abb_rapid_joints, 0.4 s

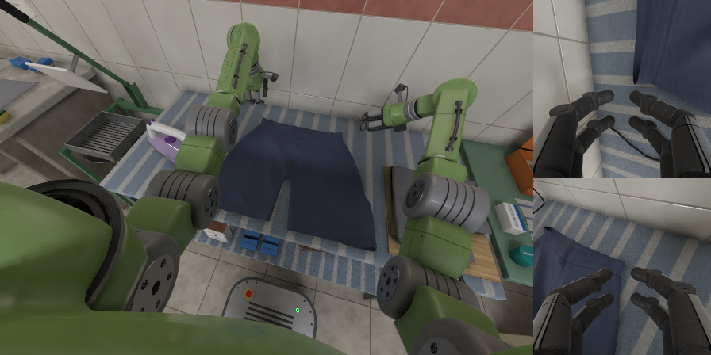R joints 11 40 52 11 66 -101 86, 751 -178 938, 39 51 -77, 50 -82 -28, 21, tips 18 -19 147, 18 19 147, -18 19 146, -18 -19 146. L joints 6 60 24 24 39 -107 26, 786 246 945, 34 -5 -94, -94 5 -34, 18, tips 19 16 146, 18 -18 147, -18 -17 146, -18 17 147. Torso joints 605. Base. Camera 104 19 1439, 53 15 -83, 27 -96 0
T_ROB_R: MoveAbsJ [10.7,39.5,52.1,11.3,66.2,-100.6,86.2], vmax, fine, tool0;
T_ROB_R: g_MoveTo 21.4;
T_ROB_R: Set_thumb [18.3,-18.7,146.5];
T_ROB_R: Set_index [18.4,18.7,146.6];
T_ROB_R: Set_middle [-18.4,18.7,146.2];
T_ROB_R: Set_ring [-18.4,-18.7,146.4];
T_ROB_L: MoveAbsJ [5.7,60.2,23.6,24.0,38.8,-106.6,25.7], vmax, fine, tool0;
T_ROB_L: g_MoveTo 17.8;
T_ROB_L: Set_thumb [18.5,16.0,145.9];
T_ROB_L: Set_index [18.4,-17.8,146.6];
T_ROB_L: Set_middle [-18.4,-16.8,146.5];
T_ROB_L: Set_ring [-18.4,17.0,146.5];
Set_torso [604.9];
Set_base [0.0,0.0,0.0];

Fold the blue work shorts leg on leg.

T_ROB_R: MoveAbsJ [10.7,40.4,52.7,10.6,66.6,-101.6,87.3], vmax, fine, tool0;
T_ROB_R: g_MoveTo 21.2;
T_ROB_R: Set_thumb [18.6,-18.9,146.4];
T_ROB_R: Set_index [18.4,19.3,146.4];
T_ROB_R: Set_middle [-18.4,18.8,146.2];
T_ROB_R: Set_ring [-18.4,-19.2,146.2];
T_ROB_L: MoveAbsJ [5.7,61.0,24.3,23.4,39.4,-107.8,26.4], vmax, fine, tool0;
T_ROB_L: g_MoveTo 18.2;
T_ROB_L: Set_thumb [18.5,16.9,146.4];
T_ROB_L: Set_index [18.4,-17.9,146.8];
T_ROB_L: Set_middle [-18.4,-17.3,146.4];
T_ROB_L: Set_ring [-18.4,16.9,146.3];
Set_base [-0.2,0.0,0.0];
